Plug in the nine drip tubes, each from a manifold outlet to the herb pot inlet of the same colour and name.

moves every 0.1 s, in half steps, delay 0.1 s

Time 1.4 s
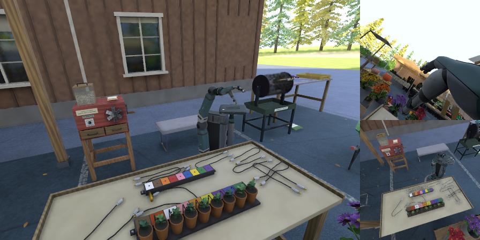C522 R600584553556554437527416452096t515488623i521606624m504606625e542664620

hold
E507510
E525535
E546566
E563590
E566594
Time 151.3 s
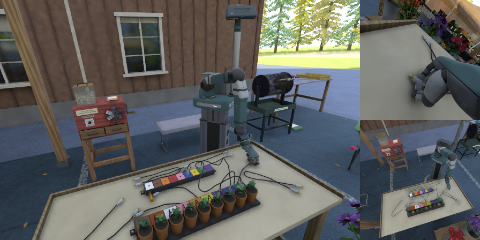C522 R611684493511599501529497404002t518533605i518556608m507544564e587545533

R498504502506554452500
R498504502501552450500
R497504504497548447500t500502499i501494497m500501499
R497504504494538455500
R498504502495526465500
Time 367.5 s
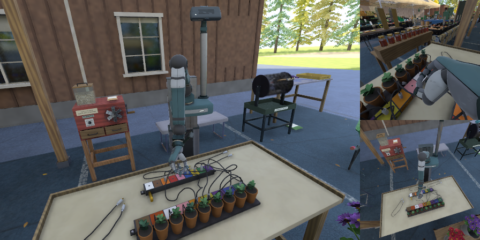C522 R497640424547574451423506436000t517539606i520551608m506544569e496519499

R460450515502532470500
R455462514502536468500
R449474509502538468500i500499499
R446488506503540466500
R443498501503542466500
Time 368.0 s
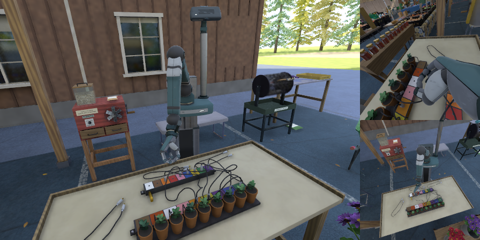C522 R486628427548562438413529461000t517539606i520551608m506544569e493509508

R441506501503542466500
R439508498500542467500
R439510498500544467500t500501499
R439508500500544467500
R439508500500544467500
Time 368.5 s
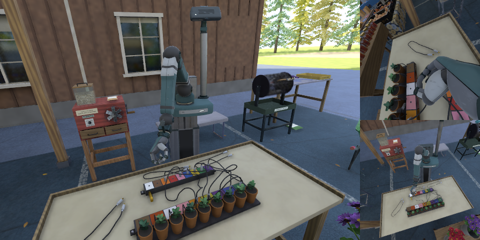C522 R472629426539549422418557495000t517539606i519551608m506544569e487510509

R443508499500542469500
R449508498499538473500
R457506500498532477500t501502499
R465502501499524484500
R476502499500516490500
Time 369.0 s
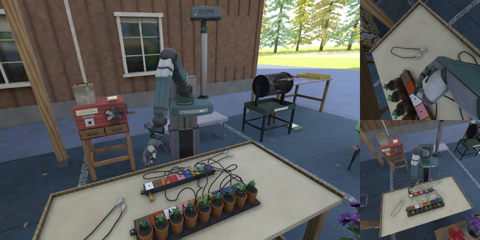C522 R458630426520540411438576520000t517539606i519551607m506544569e483512508

R486502499499510494500
hold
R498500502
hold
hold
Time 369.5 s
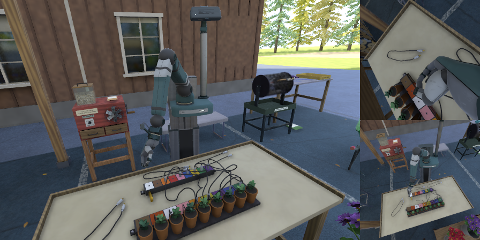C522 R454630425515539409444579525000t518539606i519551607m506544569e481513508

R509502498503490505500t500500499i500500499
R522506494508480510500t500495501i499506500m500500502
R539512489515466517500t500490500i499513500m500501503
R552516486518452524500t500489502i498514501m500501504
R561518481519444528500m500500502
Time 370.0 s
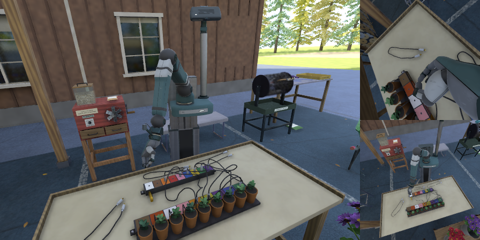C522 R458632425524545414436574521000t518535606i519556607m506544570e483513508

R563518482519442528500t500497500m500500502
R563518480519442526500
R563520482519442526500i500499500m500500502
R565520480517438526500i500499500
R567518480515438525500m500499501
